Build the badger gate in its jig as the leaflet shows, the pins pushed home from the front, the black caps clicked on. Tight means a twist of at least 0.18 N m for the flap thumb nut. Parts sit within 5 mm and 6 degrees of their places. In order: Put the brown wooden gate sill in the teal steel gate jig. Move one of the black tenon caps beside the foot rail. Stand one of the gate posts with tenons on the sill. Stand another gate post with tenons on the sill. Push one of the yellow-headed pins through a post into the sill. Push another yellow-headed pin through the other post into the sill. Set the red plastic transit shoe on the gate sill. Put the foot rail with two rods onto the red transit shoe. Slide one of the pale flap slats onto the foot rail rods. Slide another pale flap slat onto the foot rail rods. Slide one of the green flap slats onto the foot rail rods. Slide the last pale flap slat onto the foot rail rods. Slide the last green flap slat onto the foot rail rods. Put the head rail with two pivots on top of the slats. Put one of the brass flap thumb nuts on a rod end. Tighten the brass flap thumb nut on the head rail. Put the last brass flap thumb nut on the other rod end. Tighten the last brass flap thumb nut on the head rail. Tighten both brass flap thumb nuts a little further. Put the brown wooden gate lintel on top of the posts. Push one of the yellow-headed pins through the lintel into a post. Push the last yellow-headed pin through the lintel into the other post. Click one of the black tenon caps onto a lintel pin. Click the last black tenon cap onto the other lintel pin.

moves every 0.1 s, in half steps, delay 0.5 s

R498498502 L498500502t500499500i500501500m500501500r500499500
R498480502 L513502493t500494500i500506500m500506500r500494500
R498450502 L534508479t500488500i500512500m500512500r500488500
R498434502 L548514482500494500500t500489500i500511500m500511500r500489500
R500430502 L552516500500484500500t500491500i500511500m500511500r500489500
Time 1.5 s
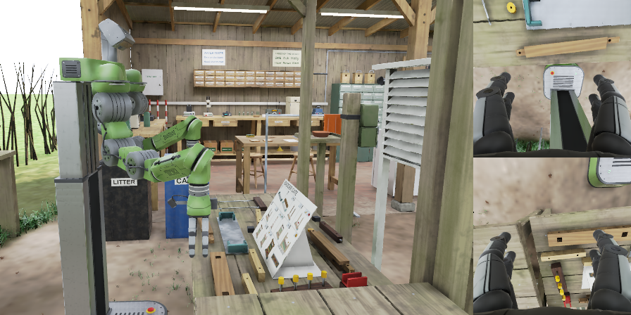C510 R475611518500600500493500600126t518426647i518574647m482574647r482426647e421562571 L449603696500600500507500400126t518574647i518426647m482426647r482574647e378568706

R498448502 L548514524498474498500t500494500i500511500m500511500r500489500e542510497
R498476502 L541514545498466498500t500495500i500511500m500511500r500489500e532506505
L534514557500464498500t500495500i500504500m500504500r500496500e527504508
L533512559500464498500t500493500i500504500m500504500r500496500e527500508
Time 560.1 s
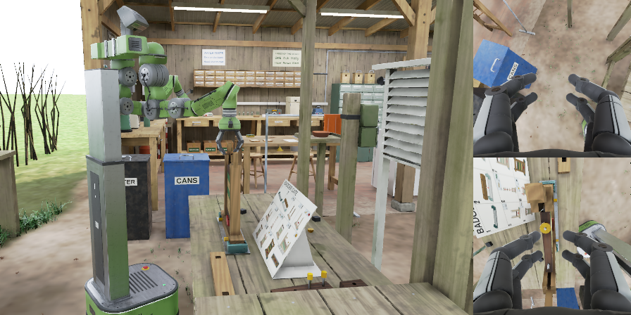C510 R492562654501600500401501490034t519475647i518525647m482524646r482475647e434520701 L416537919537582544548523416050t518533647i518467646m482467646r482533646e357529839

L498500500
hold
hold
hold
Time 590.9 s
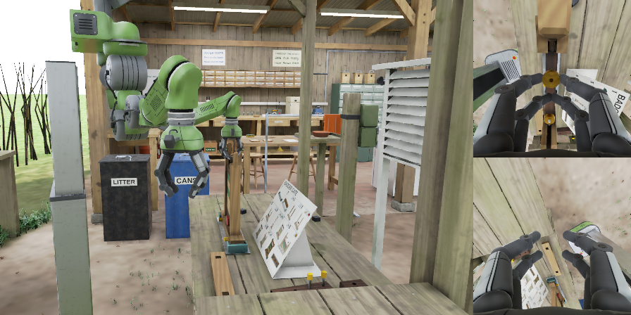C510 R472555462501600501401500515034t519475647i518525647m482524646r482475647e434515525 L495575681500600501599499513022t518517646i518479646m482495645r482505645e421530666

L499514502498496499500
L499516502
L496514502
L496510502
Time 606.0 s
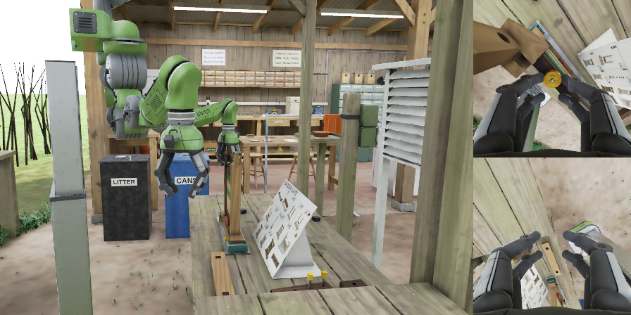C510 R472555462501600501401500515034t519475647i518525647m482524646r482475647e434515525 L491582682500600500583500444024t518520647i518480647m482481646r482519646e417533666

L512498504498402499500
L509498507498404499500i500500501
L507498511500410500500
L502498507500444500500
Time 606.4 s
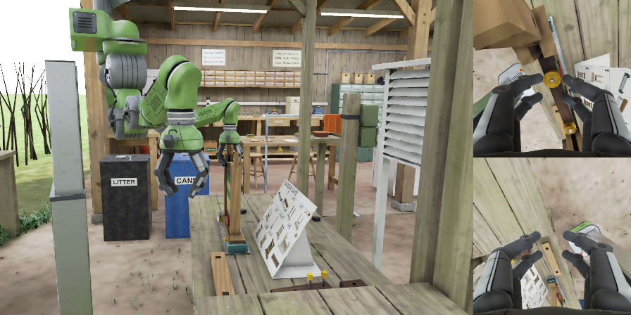C510 R472555462501600501401500515034t519475647i518525647m482524646r482475647e434515525 L493582681500600500599500488030t518524646i518477645m482476646r482524647e419534666

L500498503500480500500
L497498500
hold
Lt501497500i500503500m500502500r500497500
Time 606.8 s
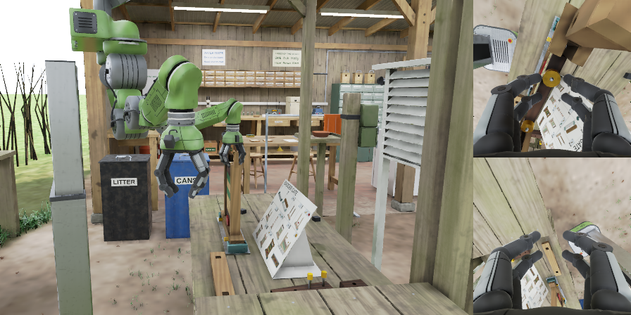C510 R472555462501600501401500515034t519475647i518525647m482524646r482475647e434515525 L497582682500600500581500558034t518525647i518475646m482476646r482524647e423536667

Lt501495500i500505500m500505500r500495500
L494500501500504497500t500495500i500505500r500495500
Lt500497499i500505499m500505499r500495499
L494498501500510500500t500488496i500518493m500517494r500483494
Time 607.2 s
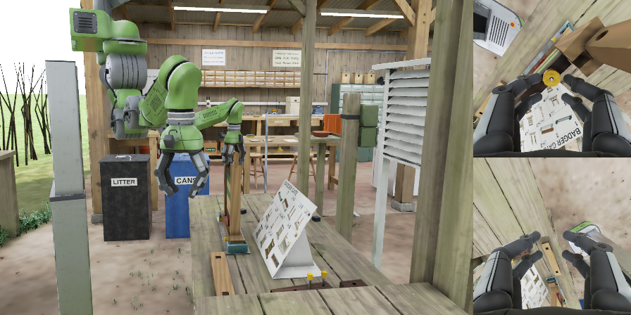C510 R472555462501600501401500515034t519475647i518525647m482524646r482475647e434515525 L498582683500600500564500577034t518525647i518475647m482476646r482524647e424536667

L492498497500540500500t500478490i500531485m500529486r500471486
L489498494500574500500t500476489i500533483m500528485r500472485
L484498495500590500500t500480492i500529487m500514494r500486493
L482498496500594500500t500485495i500521492m500506498r500494498
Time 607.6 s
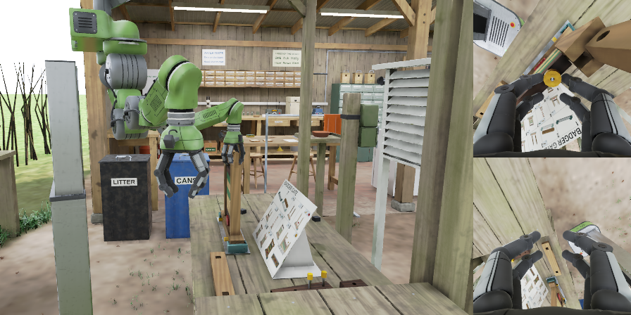C510 R472555462501600501401500515034t519475647i518525647m482524646r482475647e434515525 L497582683500600500565500576026t519521647i518479647m482479646r482520647e423537667

L481498498500596500500t500489497i500516495m500501501r500499501
L482498501500598500500t500492497i500512496m500498501r500502501
L482498504500598500500t500494498i500510497m500496502r500504502
L485498506500590500500t500495499i500508498m500494502r500505502
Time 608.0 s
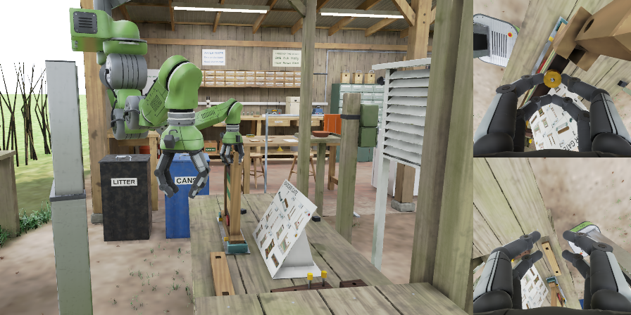C510 R472555462501600501401500515034t519475647i518525647m482524646r482475647e434515525 L496582682500600500584500553021t519518646i518482646m482495641r482505641e422536667

L491498505500556500500t500495499i500506498m500494502r500505502
Lt500496499i500505499m500495502r500505502
Lm500496501r500504501
L497500500500500500500t500497499i500504499m500497501r500503501
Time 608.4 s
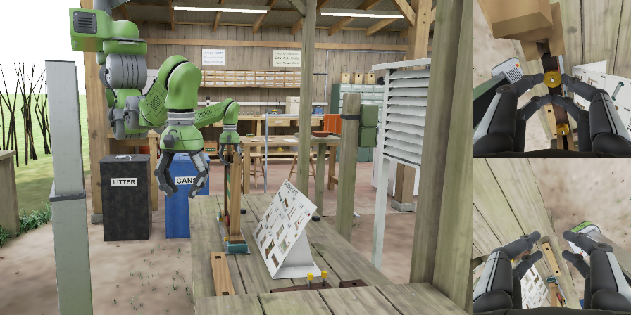C510 R472555462501600501401500515034t519475647i518525647m482524646r482475647e434515525 L493582681500600500599500484022t519519646i518481647m482493642r482507643e418534666

L497500500500494500500t500498499i500503499
L501500498500460500500t500499500i500501500m500501500r500499500
L508500496500424500500t500501500i500499500
L512500497500406500500t500501500m500500499r500500499
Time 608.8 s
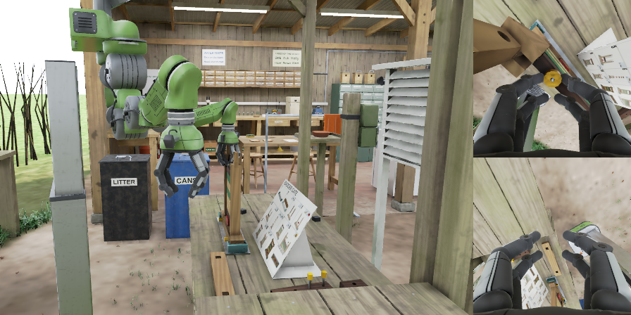C510 R472555462501600501401500515034t519475647i518525647m482524646r482475647e434515525 L491582682500600500583500444023t519520647i518480647m482487645r482512645e417533666

L513498500500404500500t500502500i500498500m500498500r500502500
L512498501500402500500t500503500i500497500m500497500r500503500
L511498506501402498500t500504500i500495500m500494501r500507501
L509498507500404497500t500502500i500497500m500493501r500508501
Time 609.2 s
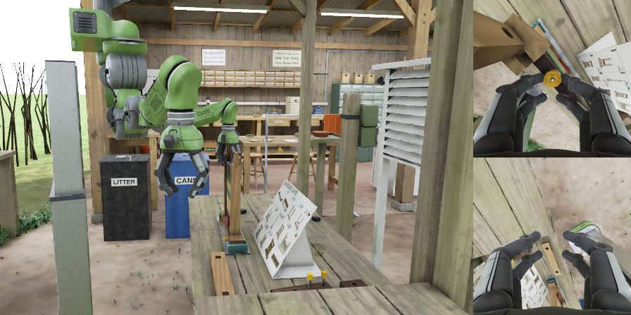C510 R472555462501600501401500515034t519475647i518525647m482524646r482475647e434515525 L492582682500600500589500455024t519520647i518480647m482484646r482515646e417533666

L508498509498410499500m500494501
L502500507500444500500r500504501
L499498504500480500500
L497498500i500501499m500498500
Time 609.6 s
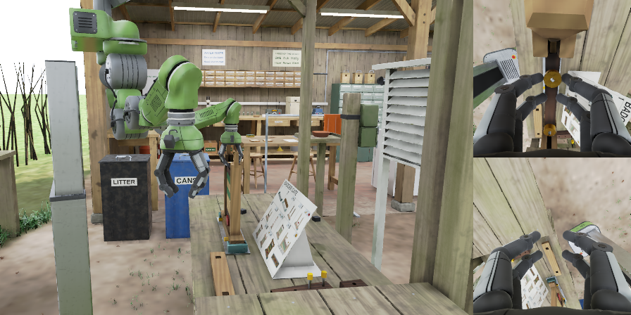C510 R472555462501600501401500515034t519475647i518525647m482524646r482475647e434515525 L495582681500600500597500525029t519523647i518478647m482484645r482515645e421536666

L497498500r500501500
Lt500496500i500504500m500502501r500497500
L499498502500502500500t500494499i500505500m500504500r500495500
L499498502500504500500m500505500
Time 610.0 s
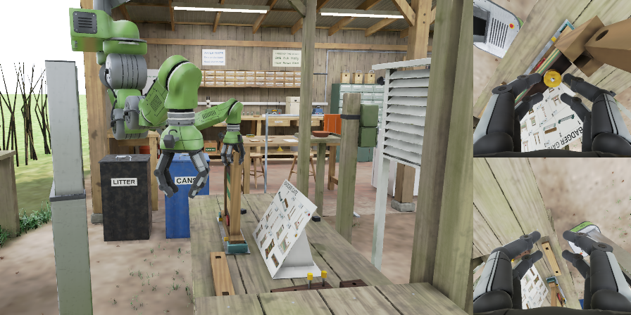C510 R472555462501600501401500515034t519475647i518525647m482524646r482475647e434515525 L497582683500600500565500576034t519525647i518475647m482477646r482523646e423538667

Lt500495498i500505498m500506498r500494498
L496498499500508500500t500486495i500519493m500518493r500482493
L491498495500540500500t500477490i500531485m500529486r500471485
L488498493500574500500t500477490i500533484m500526487r500474487
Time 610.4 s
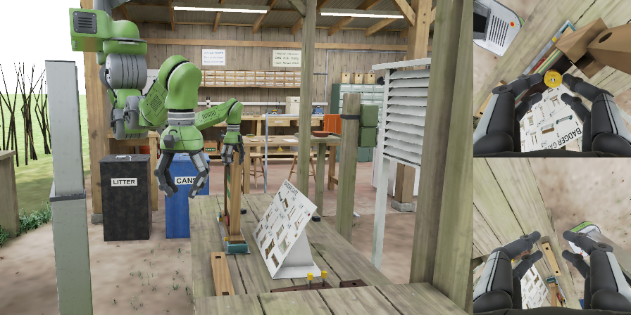C510 R472555462501600501401500515034t519475647i518525647m482524646r482475647e434515525 L497582683500600500564500577029t519522647i518477647m482477647r482523647e423538667

L485498493500590500500t499480492i500528488m500513495r500488495
L482498496500594500500t499486495i500520493m500505499r500495499
L481498498500598500500t499489496i500515495m500500501r500499500
L482498501500598500500t500492497i500511496m500497501r500502501
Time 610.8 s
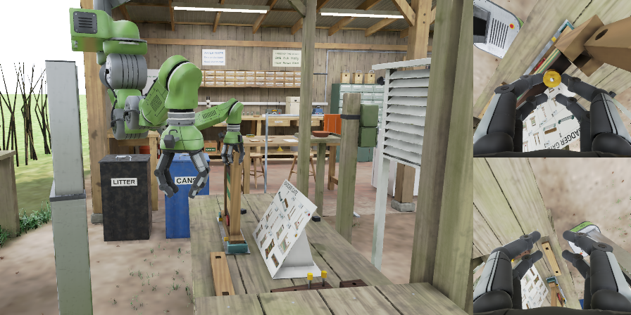C510 R472555462501600501401500515034t519475647i518525647m482524646r482475647e434515525 L497582682500600500570500571023t519519646i518480646m482490642r482509643e424537667

L483498505500596500500t500494498i500509497m500495502r500505502
L485498506500590500500t500495499i500507498m500494502r500506502
L489498504500556500500t500496499i500506498m500494502r500506502
Lt500496499i500504499m500495502r500505502
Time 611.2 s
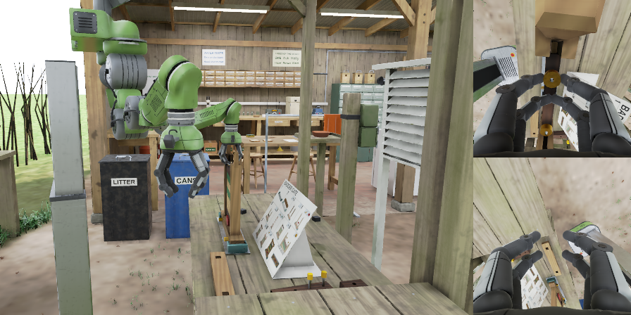C510 R472555462501600501401500515034t519475647i518525647m482524646r482475647e434515525 L494582681500600500599500511021t518518646i518481646m482494642r482506642e421536666

L497500500500502500500t500497499m500496501r500504501
Li500503499m500497501r500503501
L497498500500494500500t500498499i500502499
L503498500500460500500t500499500i500501500m500501500r500499500
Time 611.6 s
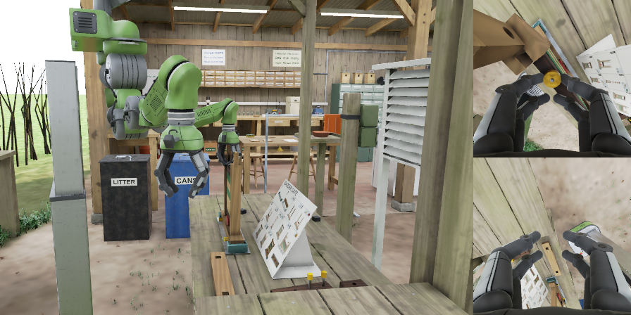C510 R472555462501600501401500515034t519475647i518525647m482524646r482475647e434515525 L492582682500600500585500447022t519519647i518481646m482488644r482511644e417533666

Re501502498 L510500497500424500500t500501500i500500501e513500500
L512500497500406500500t500501500i500499500m500500499r500500499
L511500499498404499500t500502500i500499500m500498500r500502500
L510498503500404497500t500502500i500498499m500497500r500503500
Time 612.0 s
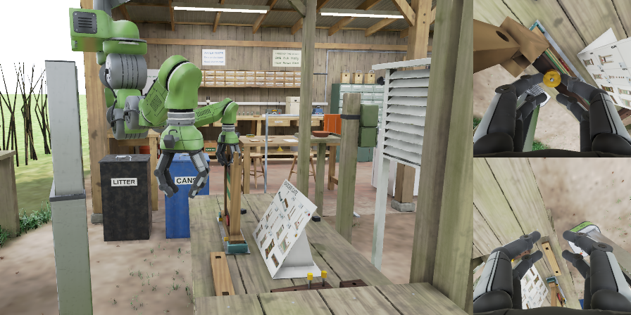C510 R472555462501600501401500515034t519475647i518525647m482524646r482475647e434515525 L491582682500600500583500444023t519519647i518480646m482484646r482515645e417533666

L511498506500402500500t500504500i500496500m500494501r500506501
L511498509500402500500i500498500m500494501r500507501
L508498509500410500500m500495501r500506501
L503498505500444500500r500504501
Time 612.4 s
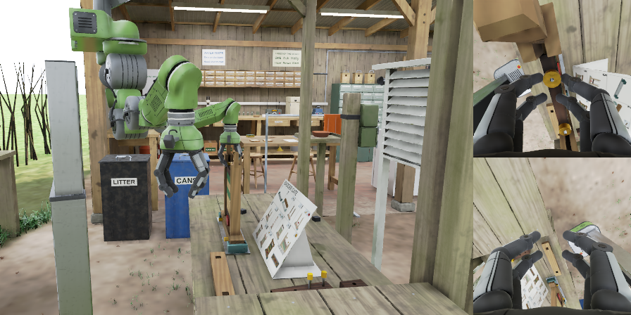C510 R472555462501600501401500515034t519475647i518525647m482524646r482475647e434515525 L494582681500600500600500498026t519521647i518478647m482484645r482515645e419534666

hold
Lm500498500
L496498502500500500500r500501500
Lt500496500i500503500m500503500r500497500
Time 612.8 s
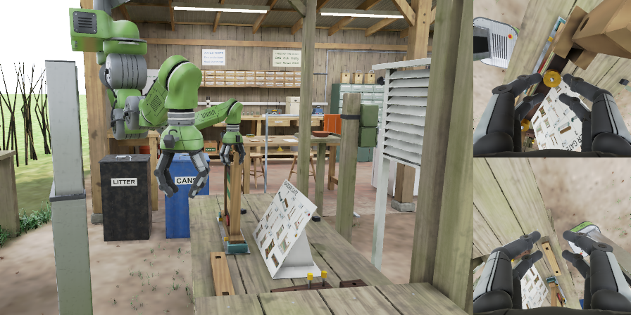C510 R472555462501600501401500515034t519475647i518525647m482524646r482475647e434515525 L497582682500600500576500565033t519524647i518476647m482478646r482521646e423536667

Lt500494500i500505500m500505500r500495500
hold
L496500502501502498500t500496498i500507498m500505498r500494498
L494498501501510498500t500499500i500502500m500501500r500499500
L492498497498540499500
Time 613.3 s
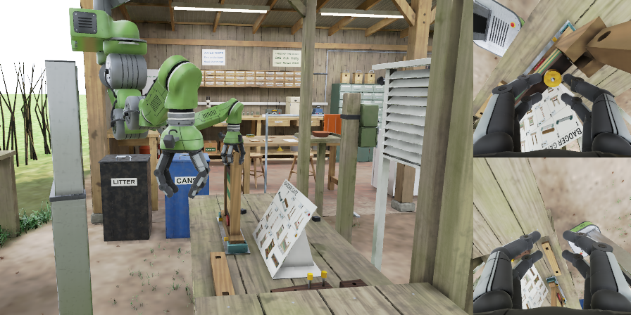C510 R472555462501600501401500515034t519475647i518525647m482524646r482475647e434515525 L497582683500600500564500577033t519525647i518476647m482476646r482524647e424537667

L488498493500574500500t500498499i500503499m500501500r500499500
L484500495500590500500t500491496i500513495m500511496r500489496
L484500495500596500500t500486494i500520492m500517493r500482493
L482500496500596500500t500488496i500517494m500513495r500487495
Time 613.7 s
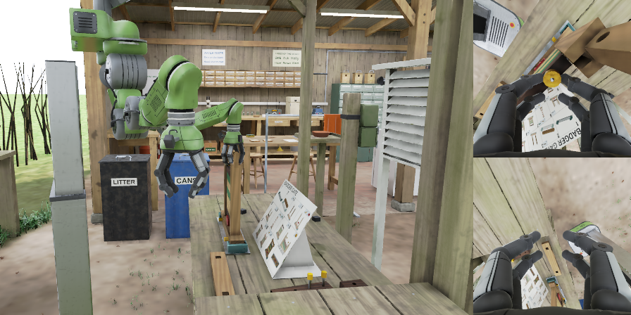C510 R472555462501600501401500515034t519475647i518525647m482524646r482475647e434515525 L497582683500600501566499576023t519519646i518480646m482482646r482518646e423537667

L483498499500596500500t500490497i500515495m500505499r500495499
L483498502500596500500t499492498i500511497m500498502r500502501
L483498505500590500500t499494498i500508498m500496502r500504502
L488498503500556500500t499496499i500506498m500494502r500506502
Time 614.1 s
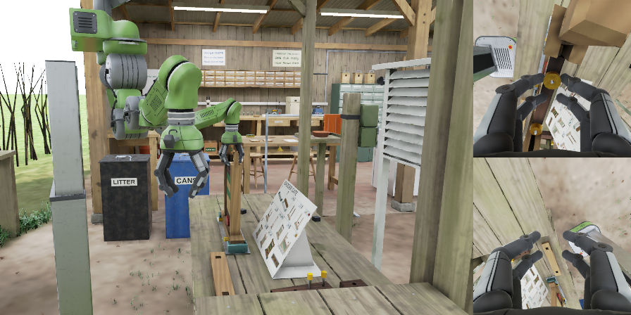C510 R472555462501600501401500515034t519475647i518525647m482524646r482475647e434515525 L495582682500600500595500530022t519519646i518481646m482487644r482512644e421536667

L493500502500520500500t500497499i500505498m500494502r500506502
Li500504499m500495502r500505502
Lt500498499m500496501r500504501
L497498500i500503499m500497501r500503501
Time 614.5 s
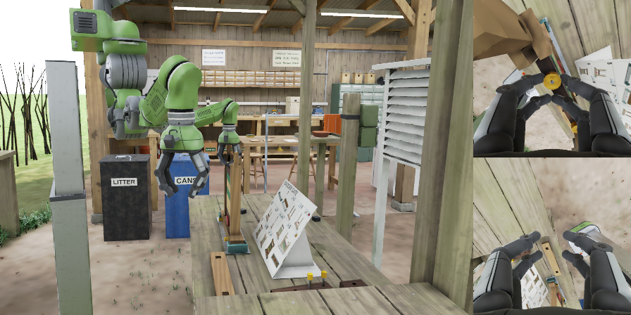C510 R472555462501600501401500515034t519475647i518525647m482524646r482475647e435515525 L492582682501600500591500459021t519519646i518481646m482492643r482507643e418534666

L498498499500494500500i500502499
L502498497500460500500t500499500i500501500m500501500r500499500
L508498496500422500500t500501500i500499500
L512500497500406500500m500500499r500500499
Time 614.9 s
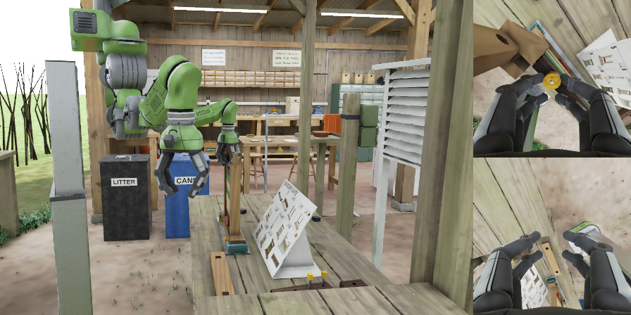C510 R472555462501600501401500515034t519475647i518525647m482524646r482475647e434515525 L491582682500600500583500444023t519519646i518480647m482486645r482513645e417533666

L513500500500404500500t500502500i500499500m500498500r500502500
L512498504500404500500t500503500i500498500m500497500r500503500
L511498506498404499500t500504500i500496500m500496500r500504500
L509498507500402497500t500502500
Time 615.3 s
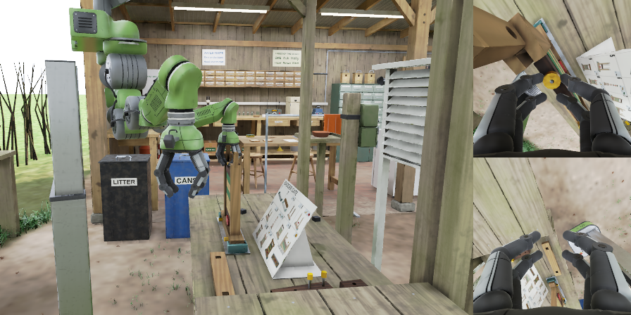C510 R472555462501600501401500515034t519475647i518525647m482524646r482475647e434515525 L492582682500600500593500463024t519520646i518479647m482484646r482515646e417533666

L508498509500410500500i500498500m500496501r500505501
L502498507500444500500m500496501r500505501
Lm500496501r500505501
hold
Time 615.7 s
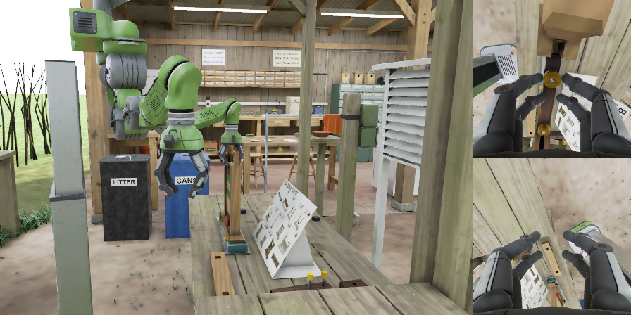C510 R472555462501600501401500515034t519475647i518525647m482524646r482475647e434515525 L495582682500600500594500534029t519523647i518478647m482482645r482516645e421535666

hold
hold
L499500502500500500500m500499500
Lt500495500i500505500m500504500r500496500
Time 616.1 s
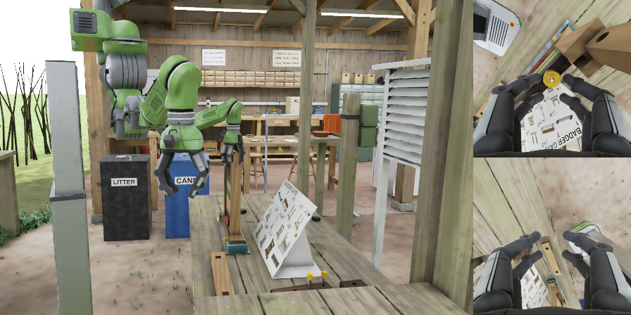C510 R472555462501600501401500515034t519475647i518525647m482524646r482475647e434515525 L497582683500600500564500577033t519524647i518475647m482478646r482522646e423537667

L497500500500502500500
L497500500500504500500i500505500m500504500r500496500
L497498500t500493498i500511497m500510497r500490497
L494498498500522500500t500484494i500524490m500523491r500477491
L489498494500558500500t500477489i500533483m500530485r500470485
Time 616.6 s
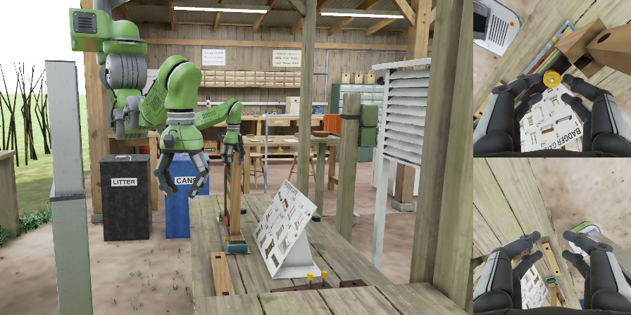C510 R472555462501600501401500515034t519475647i518525647m482524646r482475647e434515525 L497582683500600500564500577033t519524647i518475647m482476646r482524646e423537667

L487498494500584500500t500483493i500525489m500516493r500485493
L484498495500594500500t500489495i500518493m500503499r500497499
L481498498500596500500t500492497i500513495m500498501r500502501
L482498501500598500500t500495498i500509497m500496502r500505502
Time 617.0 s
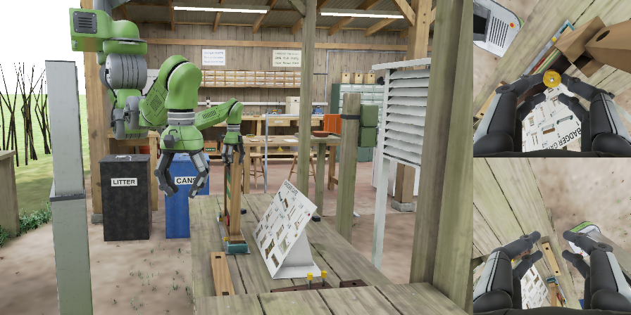C510 R472555462501600501401500515034t519475647i518525647m482524646r482475647e434515525 L497582683500600500567500574022t519519646i518480647m482485645r482515645e424537667

L483496502500598500500t500496499i500506498m500494503r500506503
L483498505500596500500t500497499i500504498m500493502r500507502
L487498507500574500500t500498499i500503499m500494502r500506502
L492498504500536500500i500502499m500495501r500505501
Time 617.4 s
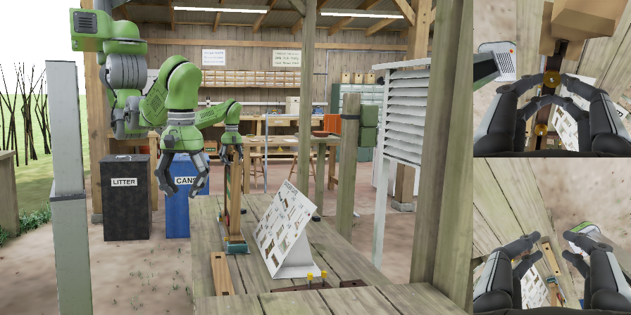C510 R472555462501600501401500515034t519475647i518525647m482524646r482475647e434515525 L495583681500600500598500521021t519518646i518481646m482494642r482506642e421536666

Lt499497499i500504499m500498501r500501501
Lt499493497i500509497m500505498r500495498
Lt500488496i500516494m500512495r500488495
L500498500500478500500t500495498i500508497m500505498r500495498
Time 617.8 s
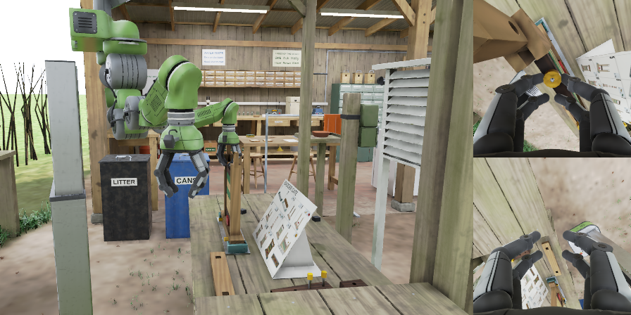C510 R472555462501600501401500515034t519475647i518525647m482524646r482475647e434515525 L492582682500600500588500452022t519519646i518481646m482487644r482513644e418534666

Re501502498 L507498498500440500500t500501500i500499500m500495502r500505502e510498500
L510498497500414500500t500502500i500498500m500491503r500509503
L511498499500404500500t500502500i500498500m500492502r500508502
L512500501500402500500t500503500i500498500m500494501r500506501
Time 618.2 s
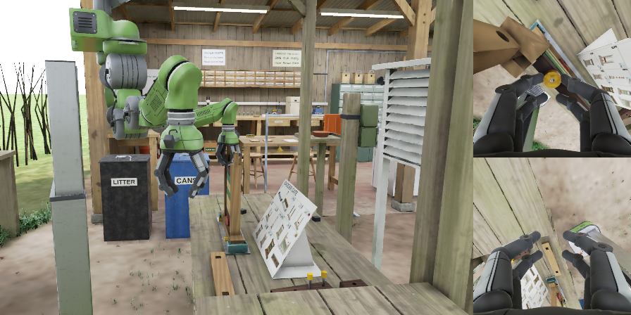C510 R472555462501600501401500515034t519475647i518525647m482524646r482475647e434515525 L491582682500600500583500444022t518519646i518481646m482487644r482513644e417533666

L512500504501404498500t500503500i500497500m500495500r500505500
L511498506501404498500i500498500m500495500r500504500
L509498507498404499500m500495501r500504501
L507498508498424499500r500504501
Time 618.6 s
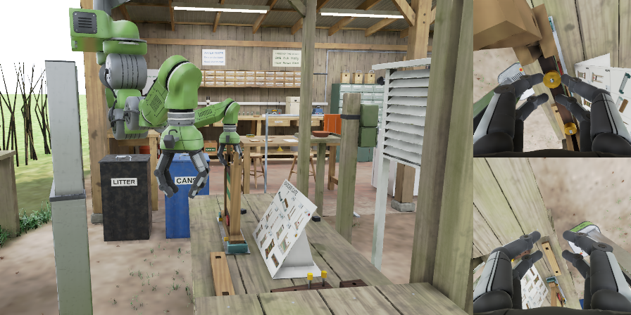C510 R472555462501600501401500515034t519475647i518525647m482524646r482475647e435516525 L493582681499600500599501489026t518520646i518479646m482486645r482515644e419533666

L501498506500464500500i500499500m500497501r500503501
Lt500501501r500502501
L496498502500500500500
hold
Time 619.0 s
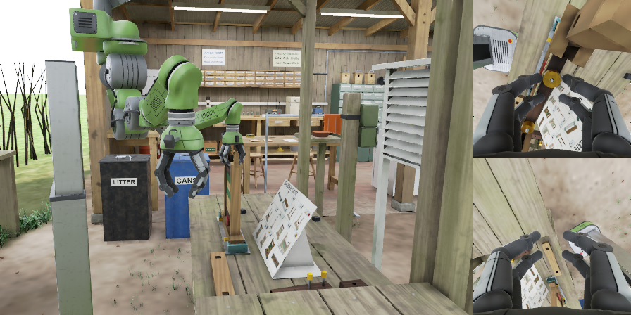C510 R472555462501600501401500515034t519475647i518525647m482524646r482475647e435516525 L497582682500600500581500558031t518524646i518476646m482479645r482520645e422536667

L497500500
Lt500497499i500502500m500502500r500498500
L497498500t500494499i500504500m500504500r500495500
L497498500501502498500t500495500
L497498500501504498500t500499500i500501500m500501500r500499500
L496498499500510500500t500494498i500511497m500510497r500489497
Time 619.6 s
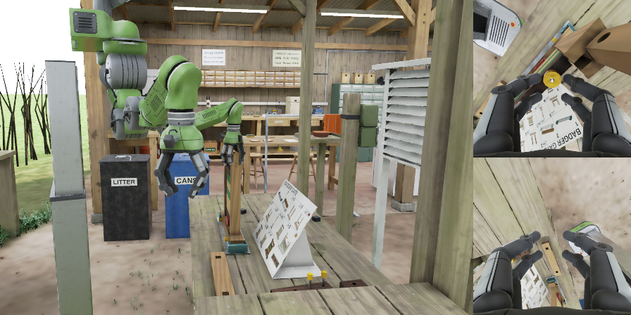C510 R472555462501600501401500515034t519475647i518525647m482524646r482475647e434516525 L497582683500600500564500577033t518525647i518475646m482476646r482524646e424537667

L492498497500540500500t500483493i500526490m500525490r500475489
L488498493500574500500t500474487i500537480m500535481r500465480
L485498493500590500500i500534482m500525486r500475486
L482498496500594500500t500478491i500530486m500515493r500485493
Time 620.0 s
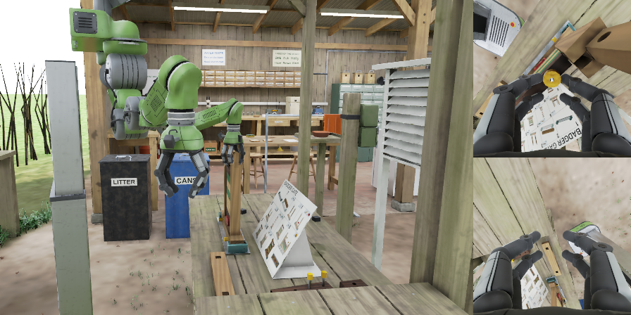C510 R472555462501600501401500515034t519475647i518525647m482524646r482475647e434516525 L497582683500600500564500576026t518520646i518478646m482479646r482520646e423537667

L483498499500596500500t500483493i500524490m500510496r500490496
L482496501500598500500t500485495i500521492m500507498r500493498
L482498504500598500500t500489496i500516494m500503499r500497499
L485498506500590500500t500491498i500512497m500499501r500501501
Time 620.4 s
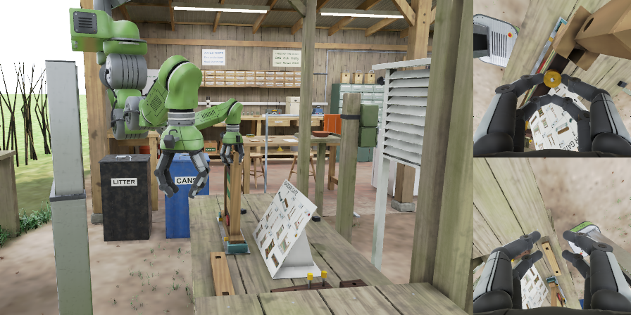C510 R472555462501600501401500515034t519475647i518525647m482524646r482475647e434516525 L496582682500600500584500554022t518519646i518481646m482494641r482505640e422536667

L489498504500556500500t500493498i500509497m500497501r500504501
Lt500495499i500507498m500495502r500505502
Lt500496499i500506498m500494502r500506502
Li500505499m500494502r500505502
